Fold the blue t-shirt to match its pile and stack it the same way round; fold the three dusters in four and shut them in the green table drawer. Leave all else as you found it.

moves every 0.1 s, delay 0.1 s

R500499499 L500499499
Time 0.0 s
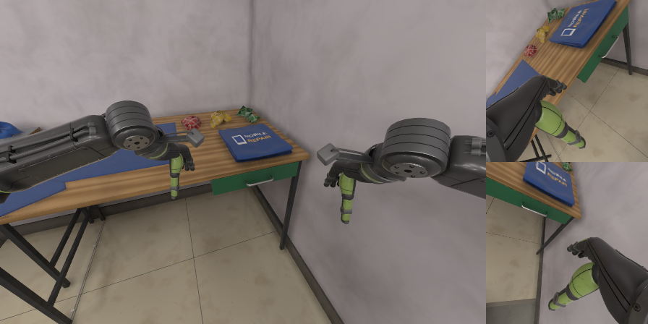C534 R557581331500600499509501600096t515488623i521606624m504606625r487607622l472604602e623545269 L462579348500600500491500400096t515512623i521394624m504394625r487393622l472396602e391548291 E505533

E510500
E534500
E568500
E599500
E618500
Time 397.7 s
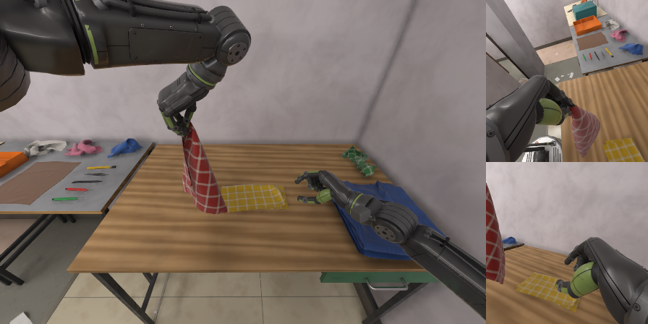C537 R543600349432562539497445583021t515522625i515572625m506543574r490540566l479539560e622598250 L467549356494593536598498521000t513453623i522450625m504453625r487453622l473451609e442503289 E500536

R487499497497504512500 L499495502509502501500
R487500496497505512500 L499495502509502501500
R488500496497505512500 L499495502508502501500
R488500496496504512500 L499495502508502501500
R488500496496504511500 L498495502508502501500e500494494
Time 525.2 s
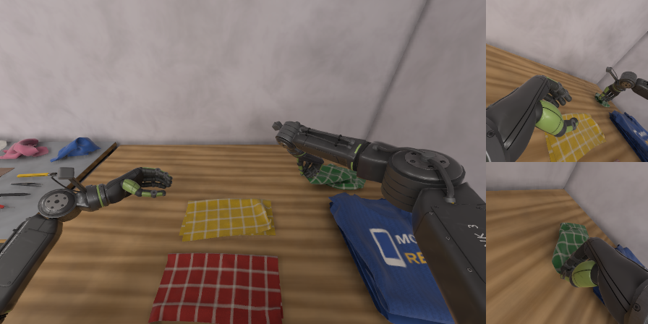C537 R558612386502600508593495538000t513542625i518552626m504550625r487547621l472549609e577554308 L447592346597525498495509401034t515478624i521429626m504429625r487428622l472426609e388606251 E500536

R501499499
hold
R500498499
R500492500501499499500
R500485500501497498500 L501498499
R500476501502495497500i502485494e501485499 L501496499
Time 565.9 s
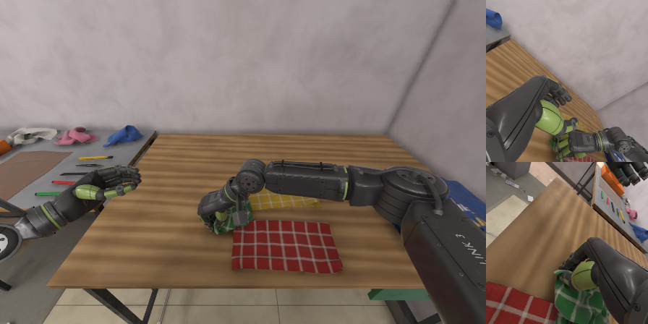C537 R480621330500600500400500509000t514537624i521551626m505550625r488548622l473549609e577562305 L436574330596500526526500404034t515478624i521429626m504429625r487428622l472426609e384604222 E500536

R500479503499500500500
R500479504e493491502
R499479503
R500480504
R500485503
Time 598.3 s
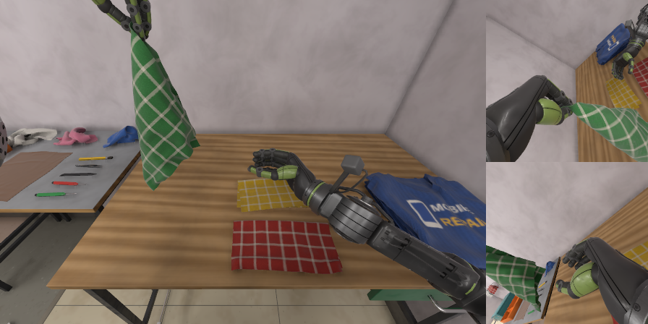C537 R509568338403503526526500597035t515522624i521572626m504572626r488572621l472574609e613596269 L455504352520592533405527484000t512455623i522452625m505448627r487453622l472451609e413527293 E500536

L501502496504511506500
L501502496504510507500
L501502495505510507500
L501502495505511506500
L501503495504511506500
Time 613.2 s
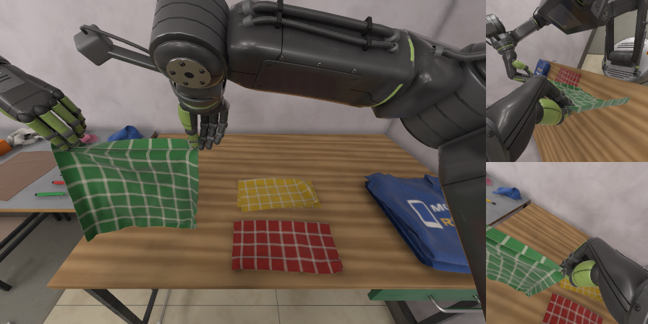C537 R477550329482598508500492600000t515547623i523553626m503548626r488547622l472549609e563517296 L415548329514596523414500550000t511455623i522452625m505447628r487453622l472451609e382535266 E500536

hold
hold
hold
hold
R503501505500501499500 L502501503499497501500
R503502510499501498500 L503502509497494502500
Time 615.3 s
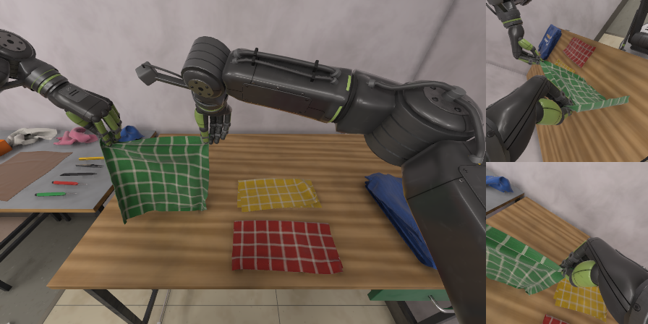C537 R477563354486599505500495600000t515548623i523553626m503548626r488547622l472549609e559527301 L416562353504598520402500521000t512454623i522452625m505447628r487453622l472451609e391536279 E500536

R502513482 L501512481
R502514481 L501512480501498500500
R502515481 L501514481
R502514482 L501514481
R502514482 L501514481
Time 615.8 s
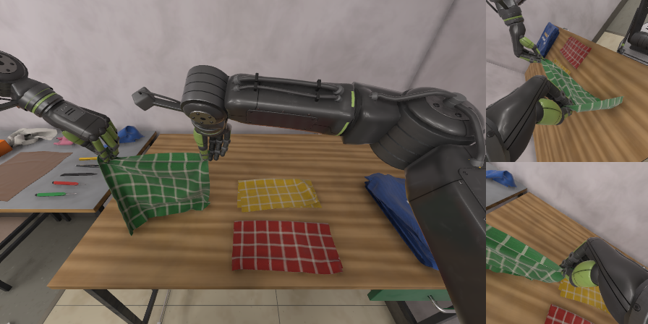C537 R477570345486599505500495600000t515548623i523553626m503548626r488547622l472549609e562529302 L416569345504598521402500518000t512454623i522452625m505447628r487453622l472451609e382541269 E500536

R502515481 L501514481
R502516481e500507502 L500514481
R501516481 L500514481
R501515481 L501515481
R501516481 L501515481
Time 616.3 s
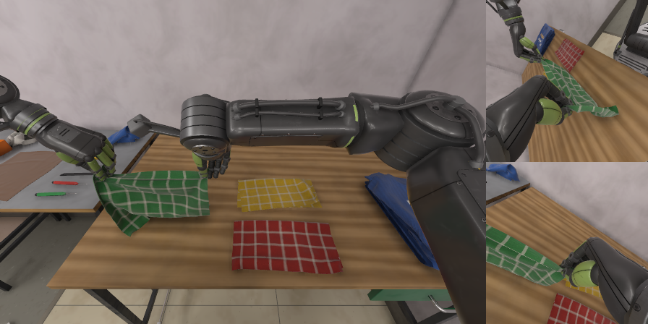C537 R477577336486599505500495600000t515548623i523553626m503548626r488547622l472549609e563530302 L416576335504598521402500518000t512454623i522452625m505447628r487453622l472451609e376546260 E500536

R501517482 L500516482e497503494
R501517482 L500516483
R501517482 L501515483
R501518483 L501516483
R501518483 L500517484
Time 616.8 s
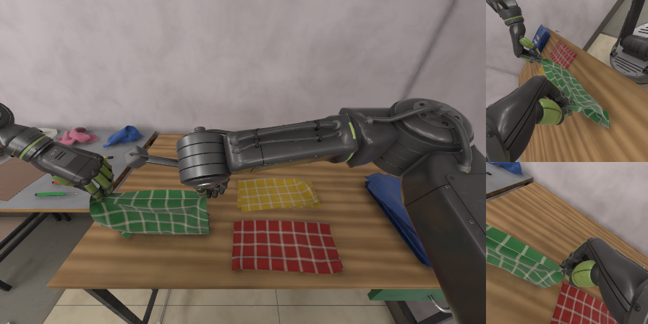C537 R477585327486599505500495600000t515548623i523553626m503548626r488547622l472549609e562533304 L417584327504598521402500518000t512454623i522452625m505447628r487453622l472451609e372549251 E500536

R501518483 L500517484
R501518484 L500517484
R501519484e497510503 L501517485
R501518485 L501518486
R501516487 L500515488
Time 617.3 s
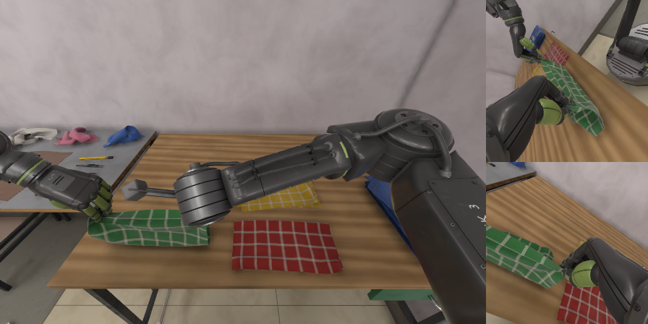C537 R478594319486599505500495600000t515548623i523553626m503548626r488547622l472549609e560537305 L417593319504598521402500518000t512454623i522452625m505447628r487453622l472451609e370554243 E500536

R500512490499500500500 L500510491
R500507494 L500505495
R501503497
hold
hold
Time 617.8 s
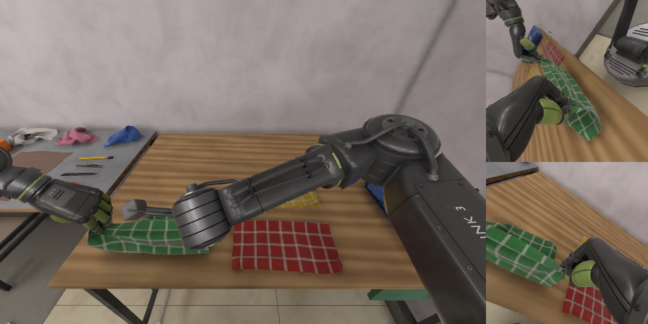C537 R477599316486599505500495600000t515548623i523553626m503548626r488547622l472549609e558539305 L417598315504598521402500518000t512454623i522452625m505447628r487453622l472451609e369555239 E500536

hold
R501496502 L500496503
R501491507 L500490508501499500500
R501485512 L501484513503499500500
R501481515 L501480515503499500500
R501478514 L501477515503500500500
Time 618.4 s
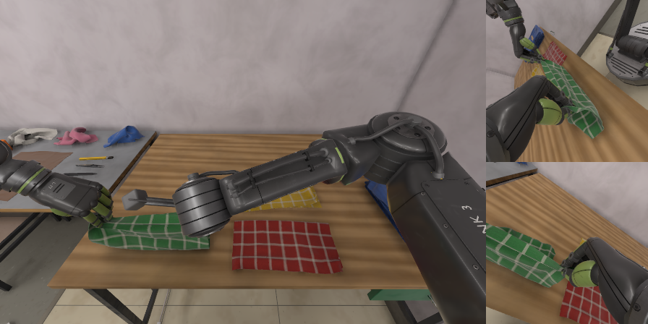C537 R478595319486599505500495600000t515548623i523553626m503548626r488547622l472549609e560538305 L417595319505597522402501518000t512454623i522452625m505447628r487453622l472451609e370554242 E500536

R501477513e505491497 L501476514504500500500
R501476511 L500476510504499500500
R502476508 L500476507504499500500
R502476504 L501476504504500500500
R501476502 L501476502504500500500
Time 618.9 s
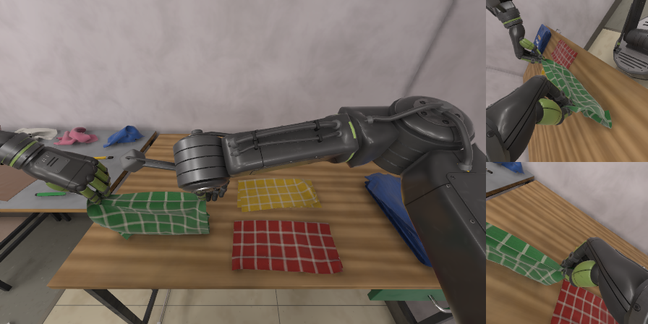C537 R478583326486599504500496600000t515548623i523553626m503548626r488547622l472549609e562531303 L417582326505596528401500517000t512454623i522451625m505447628r487453622l472451609e371551246 E500536

R501475500 L501475500504500499500
R501473499 L500474498505500499500
R501472498 L500473497505500499500e503491507
R501473497 L501473496505499499500e503490507
R501475497 L501475496506499500500
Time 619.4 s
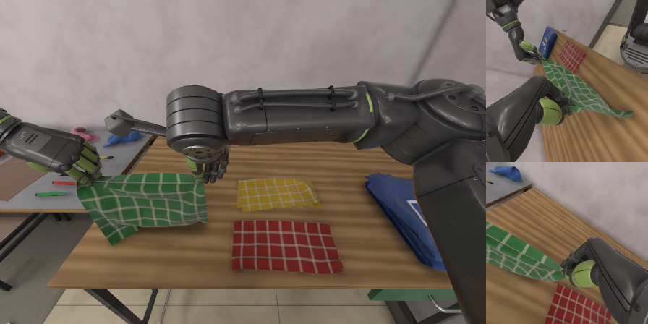C537 R478569327486599504500496600000t515548623i523553626m503548626r488547622l472549609e563526301 L417568326507593536402500518000t512454623i522451625m505447628r487453622l472451609e371549247 E500536

R501477496 L501478495506500500500
R502480490 L501480489506500499500
R501483484501500500500 L501483483506500499500
R501487482e498492496 L500487481506500499500
R501492484 L500492484505500499500
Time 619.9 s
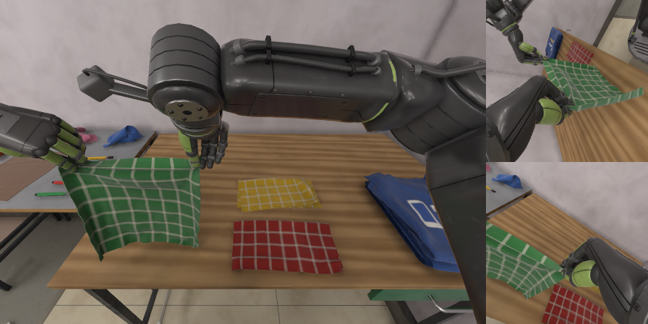C537 R478557323486599505500495600000t515548623i523553626m503548626r488547622l472549609e562520298 L417556323508589546402500517000t512454623i522451625m505447628r487453622l472451609e370548243 E500536

R502496491 L501496491
hold
R502501500 L502500499
hold
R501501498
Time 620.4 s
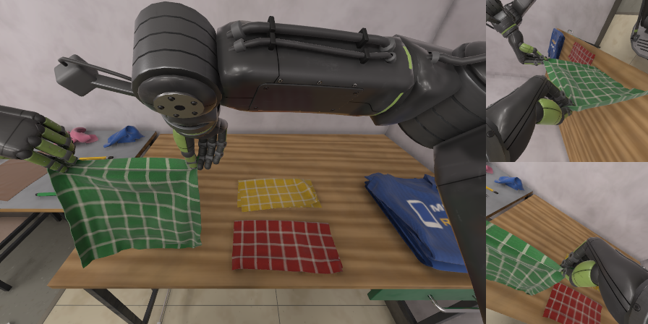C537 R478555320486599505500495600000t515547623i523553626m503548626r488547622l472549609e562517296 L417554319509587549401500517000t512454623i522451625m505447628r487453622l472451609e370550240 E500536

hold
hold
hold
hold
hold
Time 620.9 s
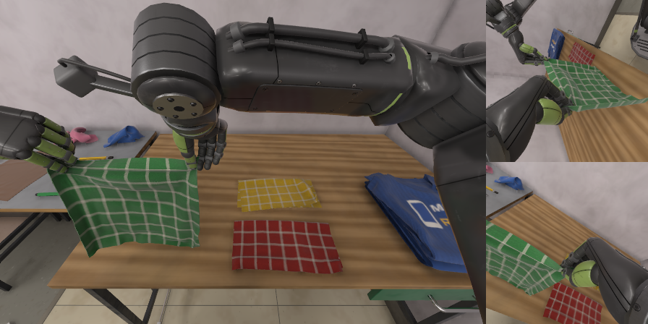C537 R477555320486599505500495600000t515547623i523553626m503548626r488547622l472549609e562517297 L417554319509587549402500517000t512454623i522451625m505447628r487453622l472451609e370550240 E500536

hold
hold
hold
hold
hold
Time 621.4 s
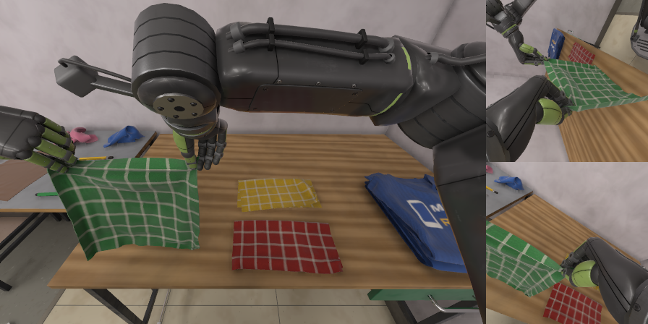C537 R477555320486599505500495600000t515547623i523553626m503548626r488547622l472549609e562517297 L417554319509587549402500517000t512454623i522451625m505447628r487453622l472451609e370550240 E500536

hold
hold
hold
hold
hold
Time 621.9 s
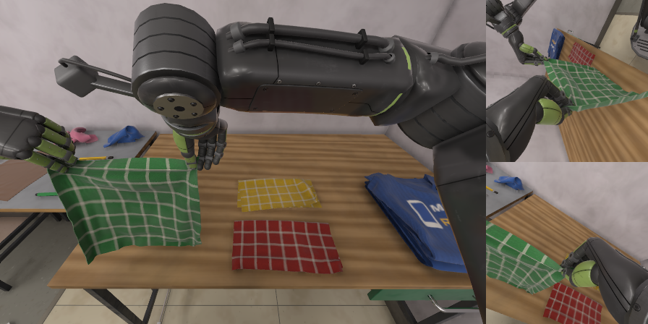C537 R477555320486599505500495600000t515547623i523553626m503548626r488547622l472549609e562517297 L417554319509587549402500517000t512454623i522451625m505447628r487453622l472451609e370550240 E500536

hold
hold
hold
hold
hold
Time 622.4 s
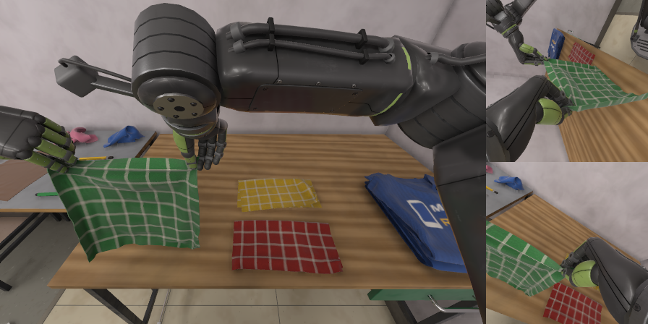C537 R477555320486599505500495600000t515547623i523553626m503548626r488547622l472549609e562517297 L417554319509587549402500517000t512454623i522451625m505447628r487453622l472451609e370550240 E500536

hold
hold
hold
hold
hold
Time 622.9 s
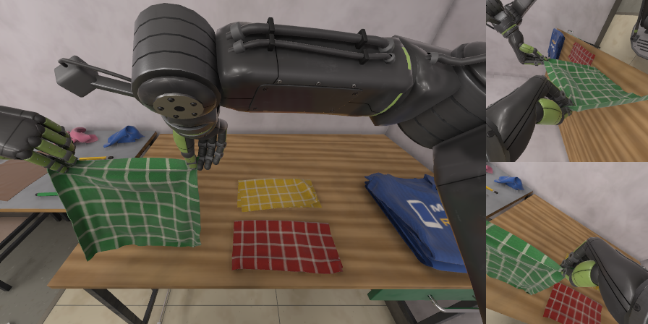C537 R477555320486599505500495600000t515547623i523553626m503548626r488547622l472549609e562517297 L417554319509587549402500517000t512454623i522451625m505447628r487453622l472451609e370550240 E500536

hold
hold
hold
hold
hold
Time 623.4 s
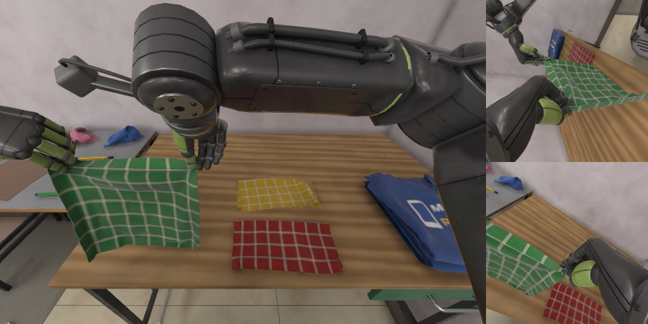C537 R477555320486599505500495600000t515547623i523553626m503548626r488547622l472549609e562517297 L417554319509587549402500517000t512454623i522451625m505447628r487453622l472451609e370550240 E500536

hold
hold
hold
R502503498 L501504498
R502507499 L501507499
R501512501 L501511501
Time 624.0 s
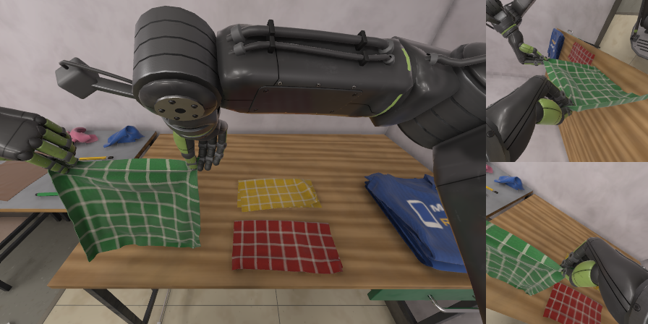C537 R478556320486599505500495600000t515547623i523553626m503548626r488547622l472549609e562517297 L417555319509587549402500517000t512454623i522451625m505447628r487453622l472451609e370550239 E500536

R501514503 L500514503
R501515504 L500515504
R501514506 L501514505501499500500
R502514509 L501513509502498500500
R502513512 L501513512502498500500
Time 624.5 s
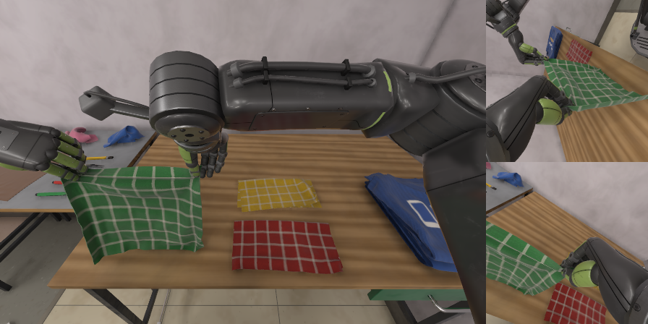C537 R477563323486599505500495600000t515547623i523553626m503548626r488547622l472549609e562521299 L417562322508586550401500516000t512454623i522451625m505447628r487453622l472451609e369552238 E500536

R502513514 L501513514502498500500
R502514516 L501513515502498500500
R501514516 L501513516502499500500
R501514516 L501513516502499500500
R502513516500500500500 L501513515502499500500
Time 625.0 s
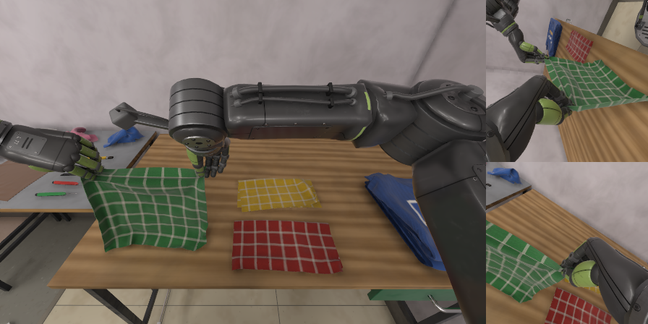C537 R477570331486599505500495600000t515548623i523553626m503548626r488547622l472549609e563526301 L417569331507585552401500514000t512454623i522451625m505447628r487453622l472451609e370552241 E500536

R502513516e499511504 L500513516502499500500
R502513516 L500513516502499500500
R502513517 L501513516502499500500
R502514517 L501513516502498500500e505495518
R502514517 L500514516502498500500
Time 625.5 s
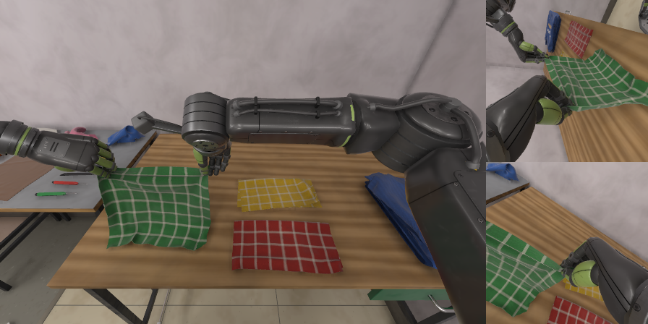C537 R478577341486599505500495600000t515548623i523553626m503548626r488547622l472549609e563531303 L417576340507583555401500512000t512454623i522451625m505447628r487453622l472451609e371552246 E500536

R501514516 L500514516503499500500
R502515515 L501515515
R502515515 L500514514502499500500
R502516515 L500514514
R501516514 L500516514502499500500
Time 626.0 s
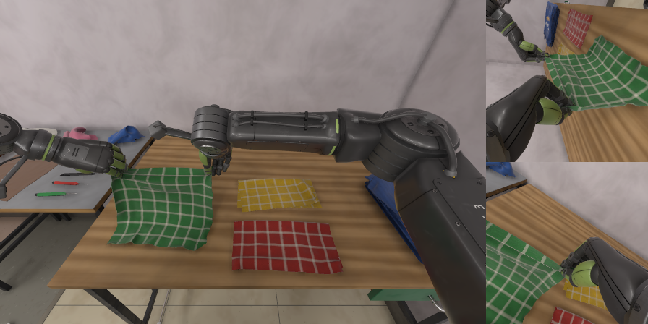C537 R477585350486599505500495600000t515548623i523553626m503548626r488547622l472549609e562537304 L417584349506582557401500510000t512454623i522451625m505447628r487453622l472451609e372551251 E500536

R502516514 L501516514502499500500
R502516514 L501516513502499500500
R502517514 L501516513
R502517514 L500516513502499500500
R502517513e492513502 L500516512
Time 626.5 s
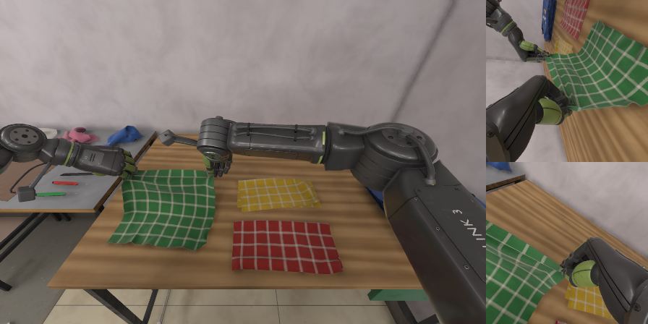C537 R477594358486599505500495600000t515548623i523553626m503548626r488547622l472549609e560543306 L417593357506580559400501509000t512454623i522451625m505447628r487453622l472451609e374553257 E500536

R502514510 L500513509502499501500
R502509506 L501509506
R503505502 L500504503
R503502500
hold
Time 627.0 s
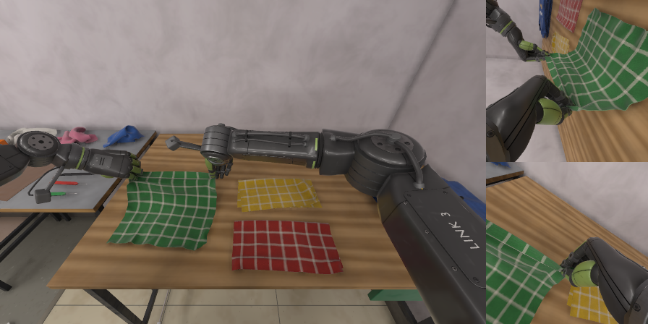C537 R477599362486599505500495600000t515548623i523553626m503548626r488547622l472549609e559546306 L417598362505579561400500509000t512454623i522451625m505447628r487453622l472451609e376555260 E500536

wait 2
R501501494 L500501495501500500500
R499503489501500500500 L499502492502500500500e502500504
R498505482 L497503488504500500500e499500498
R497507477502500500500 L497504485505499500500
R496508475 L497506483504499499500
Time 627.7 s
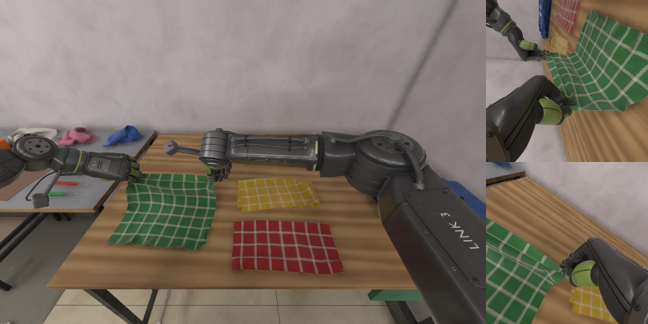C537 R476601358486599506500494600000t515548623i523553626m503548626r488547622l472549609e559546306 L416599359505577563400500509000t512454623i522451625m505447628r487453622l472451609e374555257 E500536

R496509476502500500500 L497507483503500499500
R496510476502500500500 L497508482503500500500
R496511475502500500500e491506501 L497509480503500500500
R496511475502500499500e490505501 L497509479502500500500
R496511475503500499500e491507501 L497510479502500500500
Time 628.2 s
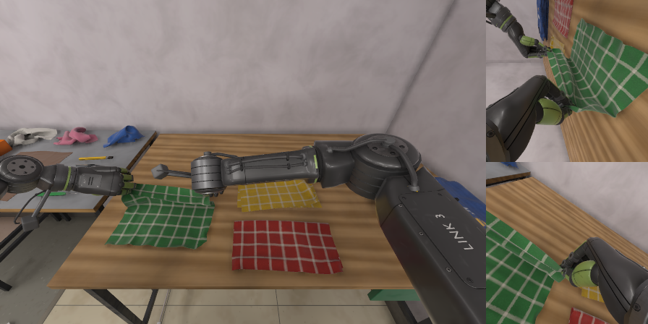C537 R474606346485598510500490599000t515547623i523553626m503548626r488547622l472549609e558548307 L414603351506573568400500509000t512454623i522451625m505447627r487453622l472451609e371557247 E500536

R496512476503500500500e493509501 L498511479502500500500
R497513477502500500500e491508500 L498513479502500500500
R498512479502500500500 L498511481502500500500
R498513479503500500500 L498512481502500500500
R498513480503500500500 L498512482
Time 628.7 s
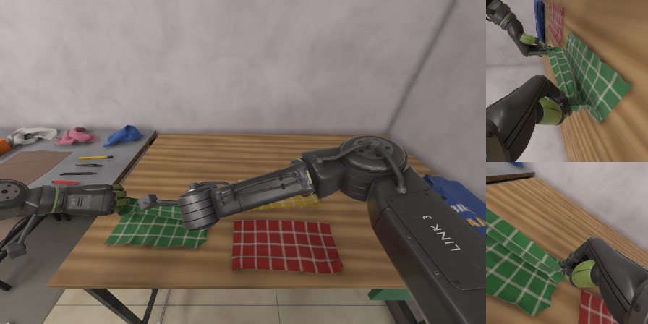C537 R471611334486598515500485599000t515547623i523553626m503548626r488547622l472549609e554549307 L412609341506571570400500509000t512454623i522451625m505447627r487453622l472451609e369558237 E500536

R498515481503500500500 L498514482502500500500
R499515483503500500500e493520501 L498514483
R500514486504500500500e496525500 L499514486502500500500e500497506
R500513490503501500500e496525499 L500513490e500501506
R500514492502502500500e496522499 L500512493
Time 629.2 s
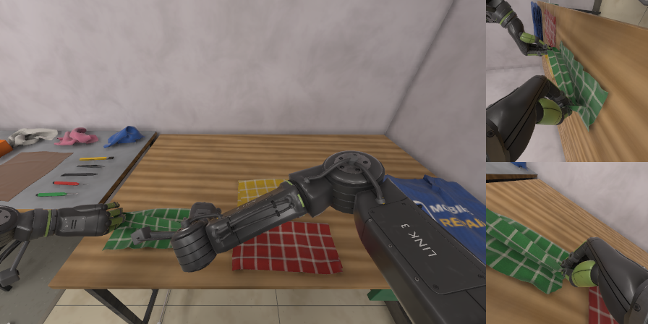C537 R470619326486597521500479598000t515547623i523553626m503548626r488547622l472549609e550558307 L411617333506568573400500509000t512454623i522451625m505447627r487453622l472451609e369559230 E500536

R500511494502503500500e495521498 L500509495
R500510494502503500500e497519498 L500508496
R501509497502503500500e498516498 L501507497
R502508498e499514498 L501506498
Re502509499 L501502498
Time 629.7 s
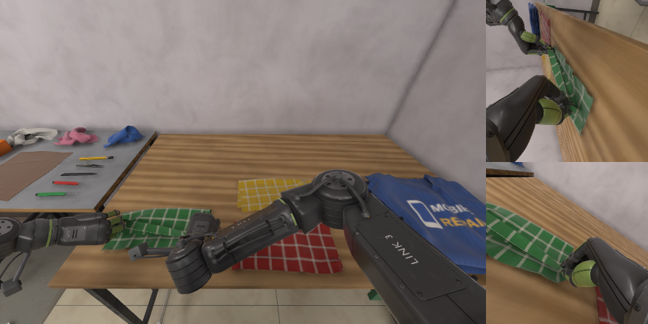C537 R470624323487596525505475597000t515547623i523553626m503548626r488547622l472549609e548567306 L410622331506568573400500509000t512454623i522451625m505447627r487453622l472451609e369559229 E500536

hold
hold
hold
R501501499504500499500 L500499499500502500500t509464478i496522488
R501501498507500499500e497509498 L500498499500504499500t507476487i497513494m500509494r500494500l499494501
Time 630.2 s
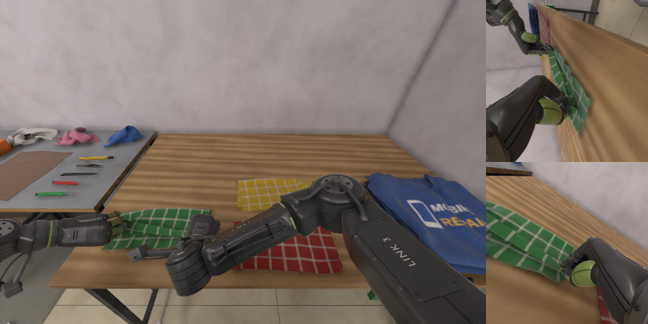C537 R470625323487596526505474596000t515548622i523553626m503548626r488547622l472549609e548569306 L410623330506568573400500509000t512454623i522451625m505447627r487453622l472451609e369559229 E500536

R500500497509500500500e498515497 L501496498500505500500t504502498i499494499m499494497r500487501l498487501
R501499497510501500500e499519496 L501496497500506500500t504521501i500482501m499484498r499479500l499480501
R501499497512500499500e498520495 L501495496500508500500t505525502i501479500m500485498r500485500l501482499
R501500497513500499500e497519495 L501495496500509500500t504522502i500482500m500488500r501492499
R501500497514500500500e497517495 L500496496500510500500t500508500i500493499m500496500r501495499
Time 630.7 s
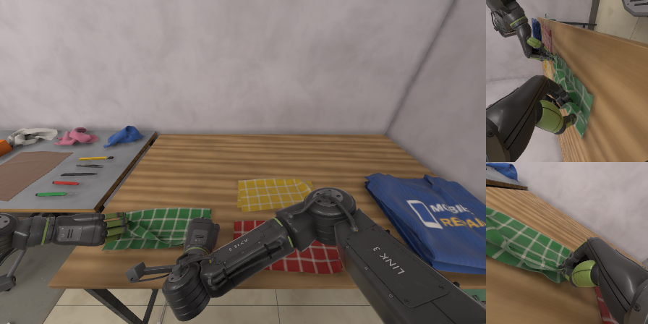C537 R470624323488589544505457590000t514548622i523553626m503547626r488547622l472549609e546576304 L411621330515568571402500521026t515474624i521433625m504432625r487433622l472430610e369559230 E500536

R500499497514500500500e497518494 L499497495500509500500t499501500i500499500
R500499497512500499500 L498496494500507500500
R501500498509500499500e499510496 L498497494500505500500
R501500498505500500500 L498498493
L497498492500501500500t500499500
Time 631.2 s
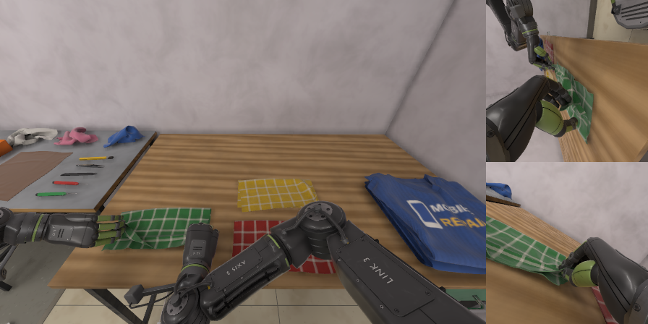C537 R470624323489579561504439579000t514548622i523552626m503547626r488547622l472549609e544584302 L410619327525568569406500534033t515477624i521429625m504429625r488429621l472427609e369559232 E500536

L495496491498500501500
L492494490496500502500
L490491490495498502500
L489487491494496502500
R501500499 L489483492495494502500
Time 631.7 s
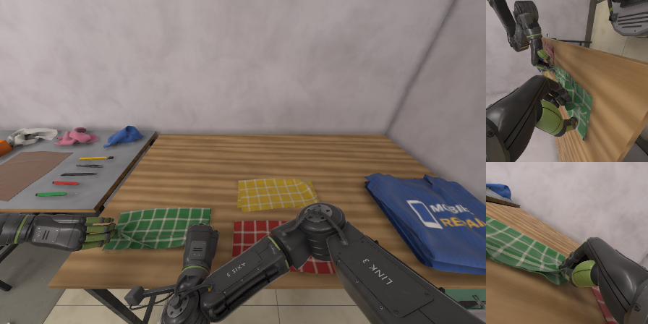C537 R470624323489578561504439579000t514548622i523552626m503547626r488547622l472549609e544585302 L405616323522573565405500532032t515477624i521429625m504429625r488429621l472427609e369558228 E500536

L489482494495494502500
L491483494495494501500
L493486496496495501500
L497492497498497501500
L500497498499499500500
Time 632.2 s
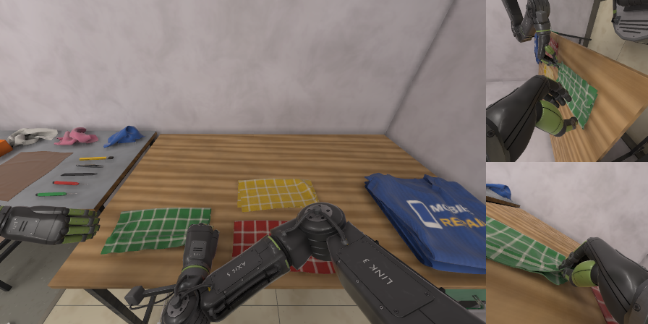C537 R470623323489578561504439579000t514548622i523552626m503547626r488547622l472549609e544585302 L399608320514579560403500522032t515477624i521429625m504429625r488429621l472427609e369558223 E500536

hold
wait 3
L502500499
hold
hold
hold
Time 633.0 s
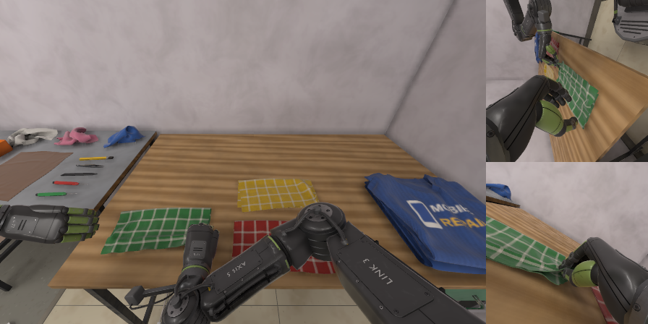C537 R470623323489578561504439579000t514548622i523552626m503547626r488547622l472549609e544585302 L400607320514579560402500522032t515477624i521429625m504429625r488429621l472427609e369558223 E500536

hold
R501499499t505529483i496477489m502491494r500502500l499502500
Rt503509494i498494497m501503498r499508500l498510501e504506499
R501498498t501485501i499510499m500517499r499518501l499516501e505509498
R501498496t500475503i500516500m500517501r500522501l500517500e505510497
R501497496t500471504i498516499m500515501r501514500e504508497 L501499499
R501498495t500485501i499509499m501510500r501506499l501508499e503507497
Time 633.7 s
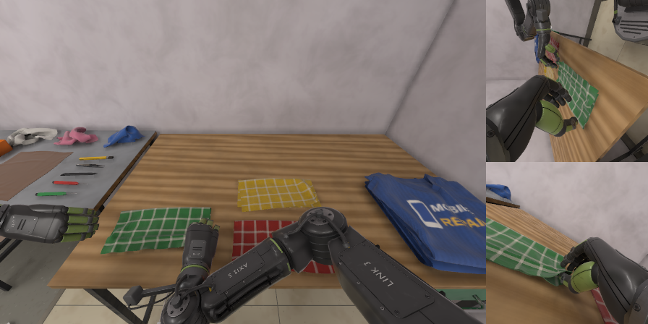C537 R470622323489578561504439579018t515531624i522565626m503563626r487567622l471566610e545587301 L400607320514579560402500522032t515477624i521429625m504429625r488429621l472427609e369558223 E500536

R501498493t500497500m501505500e502508497
R501499492i500499500e502508497
R501500491e502510496
R500500491e502510495
R500500490e501509495
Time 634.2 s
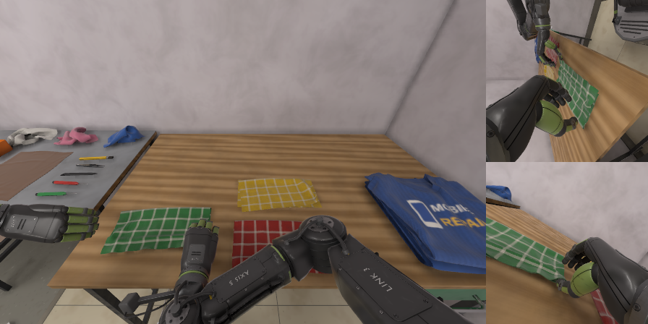C537 R470621319489578561504439579031t515524625i521569625m504570626r488569621l472572609e545591299 L400607320514579560402500522032t515477624i521429625m504429625r488429621l472427609e369558223 E500536

R501499490e501508496
R501498490e501508496
R501495490e501509495
R500490490e503519489
R501486491e504525485
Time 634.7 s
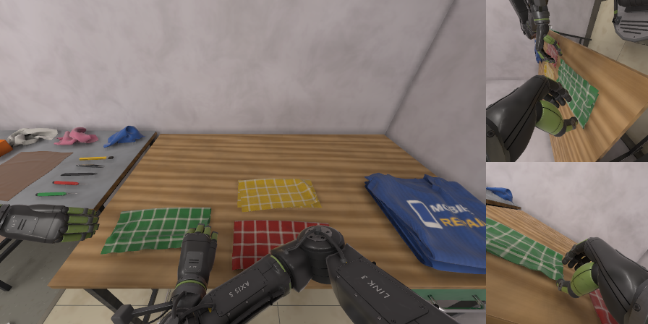C537 R470619314489578561504439579031t515524625i521569625m504570626r488569621l472572609e544596296 L400607320514579560402500522032t515477624i521429625m504429625r488429621l472427609e369558223 E500536

R501481493e503523485
R501478494e500519486
R501481495e499514489
R501486497e499510492
R501492498e500505496
